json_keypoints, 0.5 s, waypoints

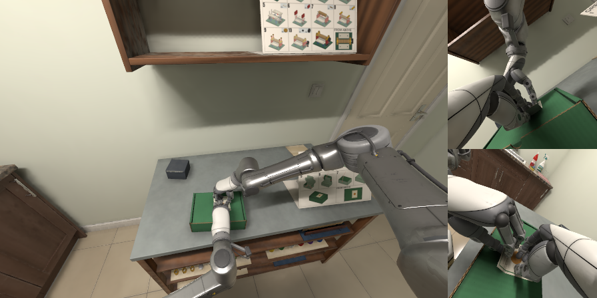R 566 -16 95, -1 -6 -100, 15 99 -6, 11, tips 16 36 134, 24 62 135, 6 64 135, -11 65 131. L 521 -8 101, 70 5 -71, -71 -5 -71, 0, tips 17 -41 134, 25 -57 135, 7 -57 135, -11 -56 131. Base. Camera 140 -3 716, 81 -2 -59, -3 -100 0
{"right": {"points": [567.3, -9.6, 215.1, 563.7, -31.3, 96.2, 568.2, -1.1, 94.4], "thumb": [16.2, 36.3, 134.4], "index": [24.4, 62.1, 135.0], "middle": [6.2, 64.0, 134.8], "ring": [-11.2, 64.8, 131.1]}, "left": {"points": [437.0, -13.8, 185.7, 514.3, -8.8, 93.6, 528.6, -7.8, 107.8], "thumb": [16.9, -40.8, 134.1], "index": [24.6, -56.9, 135.3], "middle": [6.5, -57.4, 134.7], "ring": [-11.0, -56.2, 130.9]}, "base": [0.0, 0.0, 0.000]}

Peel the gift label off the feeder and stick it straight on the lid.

{"right": {"points": [568.0, -10.9, 207.1, 563.2, -37.6, 88.7, 568.9, -0.1, 86.1], "thumb": [16.2, 36.2, 134.4], "index": [25.4, 72.2, 137.1], "middle": [7.2, 68.9, 137.6]}, "left": {"points": [437.2, -13.5, 186.5, 508.8, -9.0, 88.6, 534.4, -7.1, 114.1], "thumb": [15.6, -33.0, 134.1], "index": [24.6, -64.6, 135.3], "middle": [6.5, -65.1, 134.7], "ring": [-11.0, -65.1, 130.8]}, "base": [0.0, 0.1, 0.000]}
